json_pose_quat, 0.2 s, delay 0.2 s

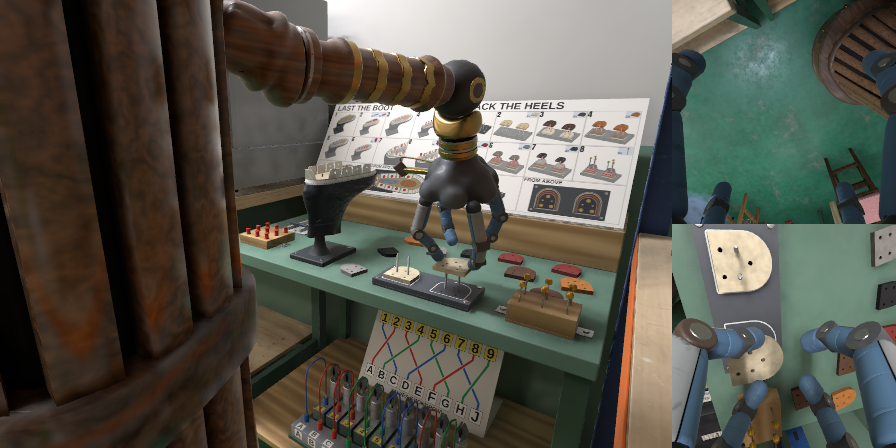R 424 -334 87, 26 -9 -96, 37 -91 19, 58, tips 0 -41 179, 37 0 177, 0 37 177, -46 5 179. L 348 353 277, 0 0 -100, 0 -100 0, 195, tips 0 110 179, 110 0 179, 0 -110 179, -110 0 179. Base. Camera -295 -320 321, 92 29 -27, 30 -96 0
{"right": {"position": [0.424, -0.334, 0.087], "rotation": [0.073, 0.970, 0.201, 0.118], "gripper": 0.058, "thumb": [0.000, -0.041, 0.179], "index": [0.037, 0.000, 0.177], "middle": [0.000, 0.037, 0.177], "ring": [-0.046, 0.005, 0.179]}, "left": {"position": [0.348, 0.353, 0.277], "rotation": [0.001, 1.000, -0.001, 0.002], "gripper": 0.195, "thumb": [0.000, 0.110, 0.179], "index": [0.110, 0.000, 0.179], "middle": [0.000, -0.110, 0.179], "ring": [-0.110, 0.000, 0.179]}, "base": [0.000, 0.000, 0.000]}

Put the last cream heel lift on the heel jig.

{"right": {"position": [0.424, -0.334, 0.062], "gripper": 0.043, "thumb": [0.000, -0.036, 0.177], "ring": [-0.038, 0.000, 0.177]}}
